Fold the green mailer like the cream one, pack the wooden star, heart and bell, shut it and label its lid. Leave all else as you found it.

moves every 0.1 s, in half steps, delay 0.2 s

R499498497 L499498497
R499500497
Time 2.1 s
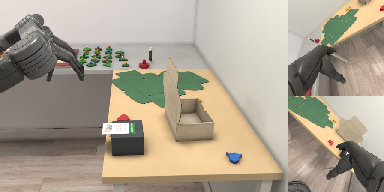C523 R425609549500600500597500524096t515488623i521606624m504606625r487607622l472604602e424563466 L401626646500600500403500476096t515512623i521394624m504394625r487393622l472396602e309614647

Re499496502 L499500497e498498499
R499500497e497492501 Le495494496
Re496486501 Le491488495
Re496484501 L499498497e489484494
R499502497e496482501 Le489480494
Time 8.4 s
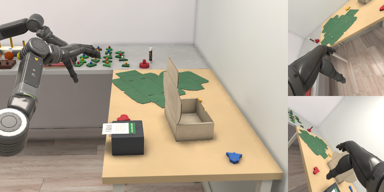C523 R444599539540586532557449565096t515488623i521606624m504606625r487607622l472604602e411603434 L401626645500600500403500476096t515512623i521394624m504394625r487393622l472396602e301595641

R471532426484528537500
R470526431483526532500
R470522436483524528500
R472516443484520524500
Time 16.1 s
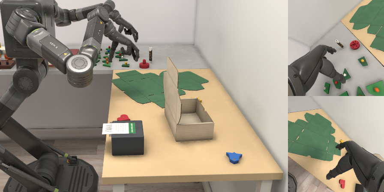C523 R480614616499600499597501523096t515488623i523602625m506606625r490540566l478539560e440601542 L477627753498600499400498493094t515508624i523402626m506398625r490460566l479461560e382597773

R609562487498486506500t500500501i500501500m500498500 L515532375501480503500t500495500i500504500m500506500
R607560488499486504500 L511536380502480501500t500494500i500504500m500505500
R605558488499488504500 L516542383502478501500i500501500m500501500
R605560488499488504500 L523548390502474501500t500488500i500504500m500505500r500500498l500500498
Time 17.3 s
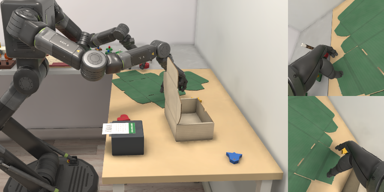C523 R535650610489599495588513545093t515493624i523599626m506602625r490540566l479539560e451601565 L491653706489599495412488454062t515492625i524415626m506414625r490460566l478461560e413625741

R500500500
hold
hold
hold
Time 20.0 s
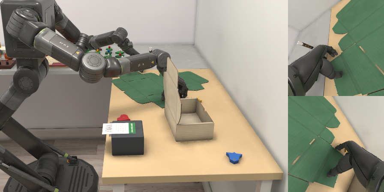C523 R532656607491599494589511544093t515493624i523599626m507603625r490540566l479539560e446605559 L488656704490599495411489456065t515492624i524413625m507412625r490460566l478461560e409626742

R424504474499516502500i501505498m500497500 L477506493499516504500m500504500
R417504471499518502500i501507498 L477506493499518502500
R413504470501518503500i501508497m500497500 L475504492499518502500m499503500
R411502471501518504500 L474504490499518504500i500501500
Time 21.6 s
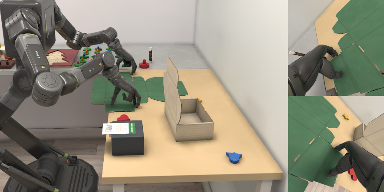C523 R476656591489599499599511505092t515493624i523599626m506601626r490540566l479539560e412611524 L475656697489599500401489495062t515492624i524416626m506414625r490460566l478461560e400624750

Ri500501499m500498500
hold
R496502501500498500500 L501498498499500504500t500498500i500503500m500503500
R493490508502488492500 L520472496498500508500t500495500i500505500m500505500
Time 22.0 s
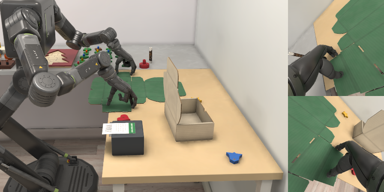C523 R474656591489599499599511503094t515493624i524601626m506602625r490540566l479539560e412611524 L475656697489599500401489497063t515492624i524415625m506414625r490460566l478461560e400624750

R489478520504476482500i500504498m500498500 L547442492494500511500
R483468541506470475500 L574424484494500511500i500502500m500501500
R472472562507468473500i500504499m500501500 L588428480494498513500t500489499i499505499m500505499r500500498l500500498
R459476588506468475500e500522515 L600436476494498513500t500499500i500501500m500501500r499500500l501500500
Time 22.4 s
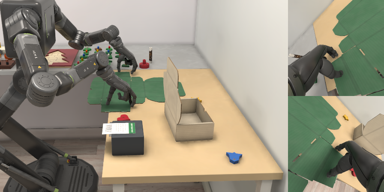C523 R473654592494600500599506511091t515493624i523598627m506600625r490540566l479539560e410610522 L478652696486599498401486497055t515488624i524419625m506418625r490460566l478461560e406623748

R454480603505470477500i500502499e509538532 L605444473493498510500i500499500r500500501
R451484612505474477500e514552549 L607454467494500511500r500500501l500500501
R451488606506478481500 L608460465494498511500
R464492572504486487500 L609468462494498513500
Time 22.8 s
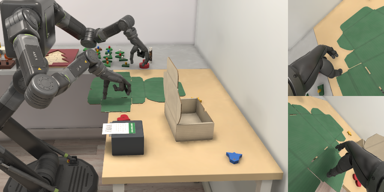C523 R466649609512599505594487533093t515493625i523601626m506601625r490540566l479539560e410616527 L498639691477597493403477497050t515486624i524421625m506420625r490460566l479461560e429615735

L607476461493496515500
R496498505 L593488460493498515500
L580496461494498513500
L566502465494498513500
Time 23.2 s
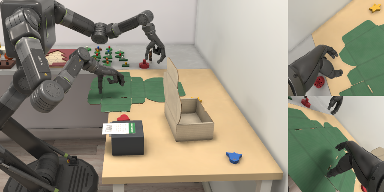C523 R461648622519598508589479540093t515493625i523601625m506601625r490540566l479539560e410621532 L519633684467594488406466497052t515487624i524420625m506420625r490460566l478461560e446602718

L543502476
L520502490499498504500
L504502501
hold
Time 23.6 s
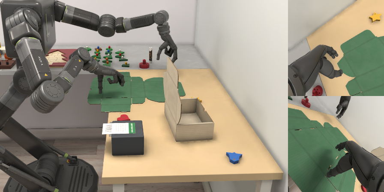C523 R461648621519598508589479539093t515493625i523601625m506601625r490540566l479539560e410621532 L530633677460590485409459498052t515487624i524420625m506420625r490460566l478461560e453591706

hold
hold
hold
R498500499 L497500501
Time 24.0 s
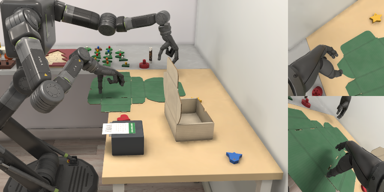C523 R461648621519598508589479540093t515493624i523601625m506601625r490540566l479539560e410621532 L530633677460590485409459497052t515487624i524420625m506420625r490460566l478461560e453591706

R497500501500498500500
R497500501
hold
hold
Rt502501500i500501500
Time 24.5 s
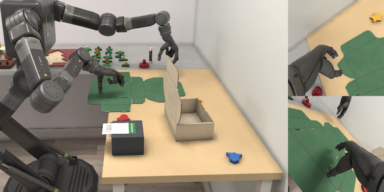C523 R461649621519598509589479540093t515493624i523601625m506601625r490540566l479539560e410621532 L530634677460590485409459497052t515487624i524420625m506420625r490460566l478461560e453592706

Rt526517501i501511496m500507500r500499503
Rt553545491i502523489m500524496r499504527l500498509
Rt554571472i502531481m499539487r495540553l494514536
Rt523583455i502527479m498535484r493593535l483553541
Rt492566460m498525482r494597501l479580515
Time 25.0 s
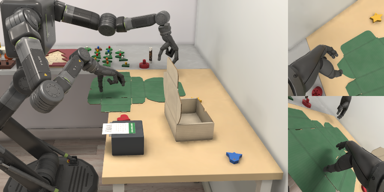C523 R461649621519598508589479540082t558522622i525619618m506618624r490540585l479537567e410621532 L530634677460590485409459497052t515487624i524420625m506420625r490460566l478461560e453592706

Rt481538475m499512489r497561478l484564490
Rt488514491i501505495m500507494l495527486
Rt490505499r500506494l501510491
R494510513501498496500m500502499l502506494
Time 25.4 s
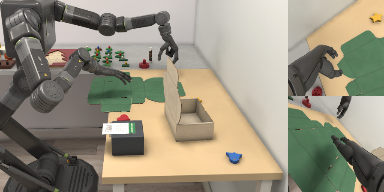C523 R461649621519598509589479540032t565598577i526640601m504650605r483639604l459612595e410621532 L530634677460590485409459497052t515487624i524420625m506420625r490460566l478461560e453592706

R483534541507494485500l502504496
R470560568512490476500t499501500m500501499
R461576582516486471500t500501499m500499500
R462580578516486471500
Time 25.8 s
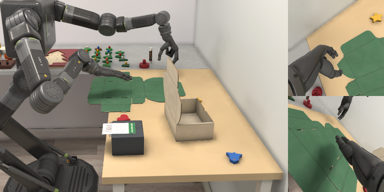C523 R461651624522597510588476541031t555603576i527643597m504654602r482645597l460623586e409623533 L530634677460590485409459497052t515487624i524420625m506420625r490460566l478461560e453592706

R468580565512488475500m500500499e444544537
R475576551511490480500t501500499m500501499 L499498502
R484566531506494487500
R493550515503498490500t500500499
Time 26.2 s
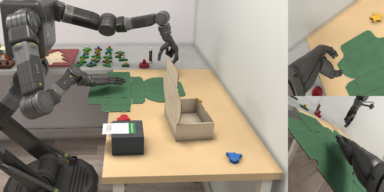C523 R454668640538590522577456545029t556604575i527643597m504653602r483645597l460623585e395635542 L530634677460590485409459497052t515487624i524420625m506420625r490460566l478461560e453592706

R503530505500500487500t499500500
R508514502500500481500
R507510498501500477500t499500501
R509510499499500477500m500499501l500500499
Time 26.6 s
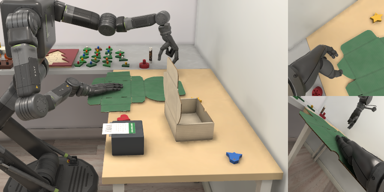C523 R453676643544586525573449546030t555604574i527644597m504654601r482645597l460623585e391638545 L530634678460590485409459497052t515487624i524420625m506420625r490460566l478461560e453591706

R509508499499500477500
R509508499500500481500i500499500
R504506499499500489500t501500500l500500501
Ri500499501l500500501
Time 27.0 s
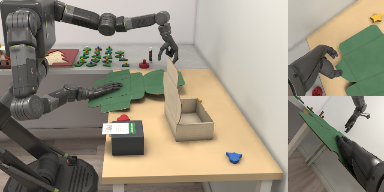C523 R455676643556579526565439546030t555604574i527644596m504654601r482646597l460623584e386639546 L530634678460590485409459497052t515487624i524420625m506420625r490460566l478461560e453591706

Rm501499502r500499501
Rt501499501m501498502
hold
Rr500499500 L496516499
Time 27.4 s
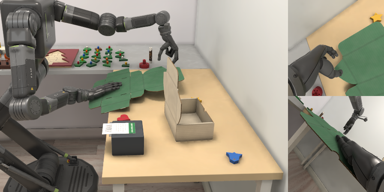C523 R456677644560576526561435545030t556604574i527644596m504654601r482646597l460623585e384640547 L530634678460590485409459497052t515487624i524420625m506420625r490460566l478461560e453591706

L492536498500502500500
Rm501498502r500499501 L490552499
Rm501498503r501498502 L487552500
L481542500
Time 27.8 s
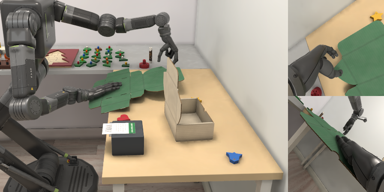C523 R456677644560576526561435545030t556604574i527644596m504654601r482645596l460623585e384640547 L529638677460590485409459498052t515487624i524420625m506420625r490460566l478461560e452595706

Ri500499502 L473528500
Rr500500501 L469516498
L465510499
R499502497498502508500i500498502m500499501r500499501 L473508500
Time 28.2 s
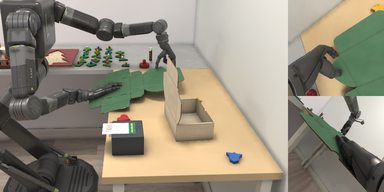C523 R456677644560576527561435545030t556604574i527644597m504653602r483644597l460623585e384640547 L526645677460590485409459498052t515487624i524420625m506420625r490460566l478461560e449600708

R496498499498502518500i500497503 L485508501
R492496499498502527500i500498502r500499501e526492490 L497508501
R492496499497500528500t499500500i500500499r500498502 L500508500
R492502499496500524500t499500500i500499500 L500508500
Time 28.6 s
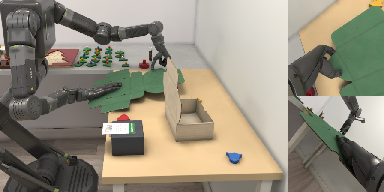C523 R455676644557578526564438545029t556604575i527643598m504653602r482645597l460623585e385640547 L521647677460590485409459498052t515487624i524420625m506420625r490460566l478461560e446605712

R492510499497500522500i500499500 L498506499
R494512498497500516500i500499502r500498503l500501499 L492482499499500497500e498498514
L483452501
Rt500501500i500498502m500497503r500497503 L470426501499500496500
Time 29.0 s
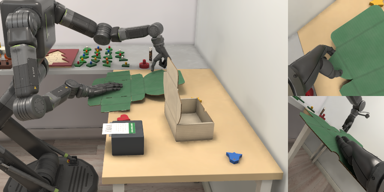C523 R453676644545585526572448545030t554604574i527643596m504654601r482645596l460624585e389638545 L521649677460590485409459498052t515487624i524419625m506420625r490460566l478461560e446606711

Rt502500500i500498502m501496504r500497504l500499501 L462416500499500496500
Rr500496505 L450414499500500494500i500503501
Rt499500501i500498503m501496505 L437412499500502494500
Rt502499501l500498501 L425418499501502492500i500504500
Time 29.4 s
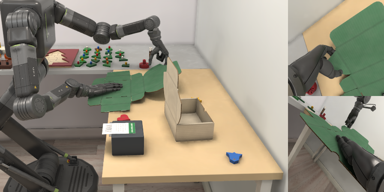C523 R453676644544586526573449545030t556604574i527645595m504655600r482647595l460625583e389638545 L516636677463592485408462498053t515487624i524418625m506420625r490460566l478461560e444606718

Ri500497504m501495505l500498502 L414424500501502492500e483496553
Rt502499500m501495506r501495505l500497503 L404436498500500494500i500504500e481480572
Rt501499500r501495506l500497502 L396444498e482462582
Rm501495506r501495506l500497502 L389456498499500502500i500504500e481456580
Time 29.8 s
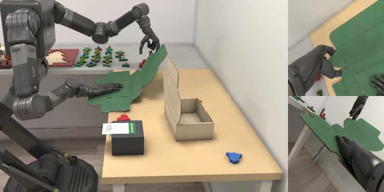C523 R453676644544586527573449545030t556604574i526644596m504654600r482646596l460624583e389638545 L502621677469594485405468498053t515487624i524419626m506419625r490460566l478461560e440606728

Rl499499501 L385468499500502506500e478450575
Rt500500501l500498503 L383484498499502510500e475450572
Rt501500501r500496504l499501500 L383496498499500510500i500503499e472448567
Rl500500501 L385514497499500510500e469452564
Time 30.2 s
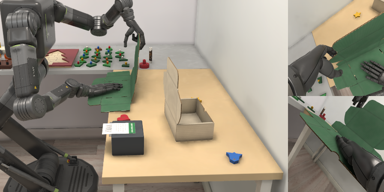C523 R453676644544586527573449545030t555604574i527644597m504654602r482645597l460623584e389638545 L480613676468594486405467498052t515487624i524420626m506419625r490460566l478461560e436597743

Rm501495505l500498502 L389528498499500510500e466454559
Ri501497502r501495505l501497504 L398544499499502516500i499501500e467476544
L406552497500500521500m500501500e472502529
R499514497m501495505 L421560498499500523500i500499500e472526514
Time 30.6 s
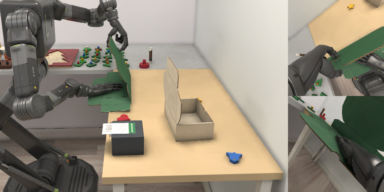C523 R453676644544586526573449545030t556604574i526644597m504653602r482645597l460623585e389638545 L458617676463592485408462498052t515487624i524422625m506418625r490460566l478461560e429589754

Ri501497503r501496505 L434564498500500521500i500498500m500502500e474532510
L458548499500500515500
Rl500499501 L482524498m500502500
Rt499500501
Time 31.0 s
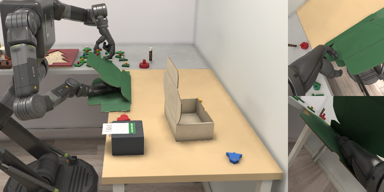C523 R453676644544586526573449545029t556604574i527642597m504653602r482645598l460622586e390638545 L443628675451586485413450498052t515487624i523421625m506419625r490460566l478461560e425594756

Rr502496504
Rl501499501
Rt500499500 L496508501
L481530500
Rt499500500i500497504m501496505 L473542500499500502500m499501500
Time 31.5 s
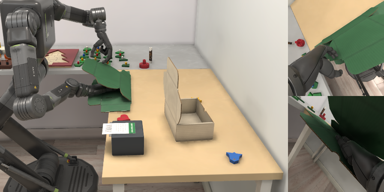C523 R453676644544586526573449545029t556604574i527642597m504653602r482645598l460622586e389638545 L442629675450585485414449498052t515487624i523420625m506420625r490460566l478461560e424594756

Rt499500500r501496504 L479532500
Ri500498503m501496505 L492512499
Rt500500501i500499502 Lm500499500
Rt502499501l500499501 Lm501499500
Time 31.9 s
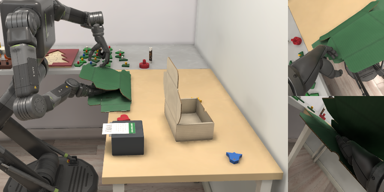C523 R453676644544586526573449545029t554604574i527643597m505653602r483645598l460623585e389638545 L438635675450585485414449498052t515487624i523420625m506421625r490460566l478461560e421597757

Rt501500501i500499501m501496504 Li501500501
Rm501497504 L517480499501500498500
Rt501500500m501496504 L536456499500500494500
Rm501497503 L552436500501500492500
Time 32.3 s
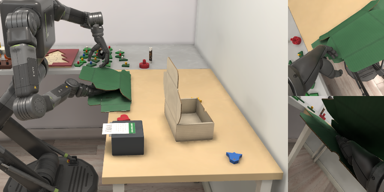C523 R453676644544586526573449545030t555604574i527644597m504653602r482645597l460623585e389638545 L438635675450585485414449498052t515487624i524420626m506420625r490460566l478461560e422596757

Ri500498502m501497504 L556434501499500489500
Rt501499501m501496504 L565436502500500487500i500500499
Rm501497504 L573440500501500484500
Rm501495504 L586448500500500485500
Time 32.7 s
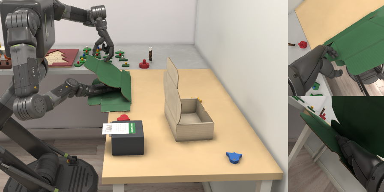C523 R452676644543586526574449545030t556604574i527644597m504654602r482645597l460623585e390638545 L445625675454587485412453498052t515487624i524420626m507420625r490460566l478461560e426592756

Rt500499501m501496504 L592458500500500487500
L596470502501500492500
Rt499499501 L596480503501500492500m499499500
Rm501497503r501496505 L594488507500500487500
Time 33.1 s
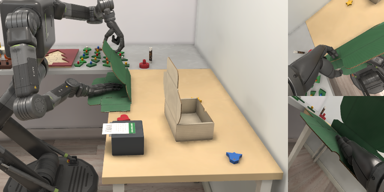C523 R453676644543586526574449545029t556604574i527643597m504653602r482644597l460623585e390638545 L463614676463592485407462498052t515487624i524420625m507420625r490460566l478461560e432587752

Rt501499501 L592492515500500481500m500500501
Rt503498501r501497504 L591492531500500475500m500501500
R499512497 L587490551500500473500e485490520
R504490489490496511500t503498501i500499501 L551494569502508473500e461490544
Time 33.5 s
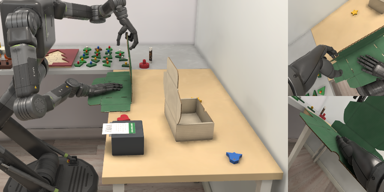C523 R453676644543586527574450545029t554604574i527643597m505653602r483645598l460623585e390638545 L479612677469594485405468498052t515487624i524420625m506419625r490460566l478461560e435586749

R510462476483488522500t504498501 L505502577504516474500
R517438455479484527500t505498501m500497503r500496504 L465522577504522474500
R518424437481482525500t498501500i500501499m499500500r499500500l500501499 L444542570505524477500
R519426422483484522500m499503497r499503496 L435562559505524478500
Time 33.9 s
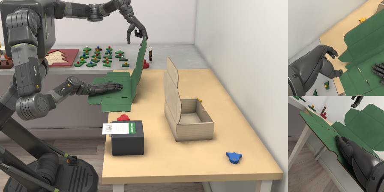C523 R453674642537590524575456549029t557602575i527642598m506651604r484643600l460622586e395635542 L490612689485598488401485502052t515487624i524420625m506420625r490460566l478461560e428584756

R521432414486486518500t497502499 L435572546504524480500
R522438411488488517500e537392424 L436582534504522480500
R523442409489490515500e519388426 L440586523504522480500
R523446409489492513500 L443590509504522480500
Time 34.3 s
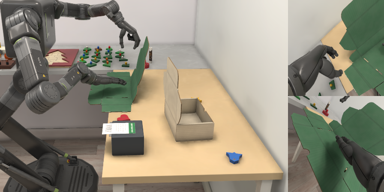C523 R457659626520597515574475562029t556604574i527643597m505653602r483644598l460623585e409614525 L478624702499600493402501520052t515487624i524420625m506420625r490460566l478461560e402585772

R523450409491492514500 L446592497504522480500
R517466434 L463568492502516486500
R509482467
R502496494499500502500 L498506499501502498500
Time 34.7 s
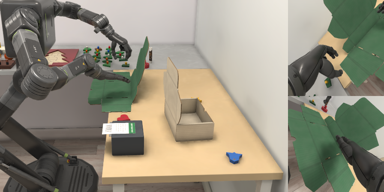C523 R461649609511599510572485568029t556604574i527643597m505653602r483644598l460623585e409595514 L468641703511599495407512533052t515487624i524420625m506420625r490460566l478461560e390585775

hold
R502500501 L500500500
hold
hold
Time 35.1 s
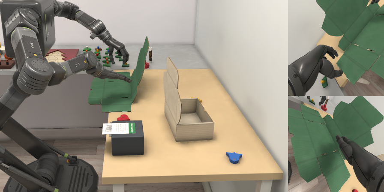C523 R462648607510599509572486568029t556604574i527643597m505653602r483644598l460623585e409595514 L467643703513599495408514535052t515487624i524420625m506420625r490460566l478461560e390585775

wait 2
R501500498 L503498499
hold
R501502498 L503498499
hold
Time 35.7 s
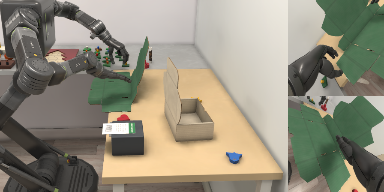C523 R462648607510599509572486568029t556604574i527643597m505653602r483644598l460623585e408594514 L467643703513599495407514535052t515487624i524420625m506420625r490460566l478461560e390585775

R500500500
hold
Rt501499501i500499501
Rt515486508i499493508m500496504r500496505
Rt522459526i498483516m501482514r501464521l501485512
Rt506430541i498475520m501471519r505416511l508448518
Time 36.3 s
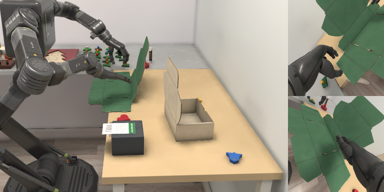C523 R462648607510599509572486568029t556604574i527643597m505653602r483644598l460623585e408594514 L467643703513599495407514535052t515487624i524420625m506420625r490460566l478461560e390585775

Rt466413542i498475517m502464516r507406469l516423492
Rt445425524i499484509m501474509r505440449l515437464
Rt454458508i499488506m500484504l516474459
Rt478478497m500493501
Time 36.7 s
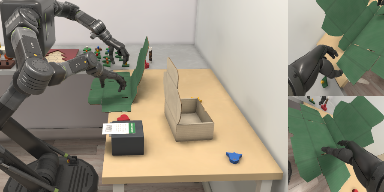C523 R462648607510599509572486568080t554521623i525615620m506617623r489546593l467549592e408595514 L467643703513599495407514535052t515487624i524420625m506420625r490460566l478461560e390585775

Rt490491497m500497500l501500494
R504500506498494499500t493503500i500495502m500495500r500500497l500500498 L494506487497502495500t500499500
R510500520494480498500t495507501i500492501m500490500 L474522456488504486500t500493499i499503500m500503499r500500499l501500499
R516500535492466498500m500495500 L454534426479508474500t500499500i499500500m501500500r500500499l501500500
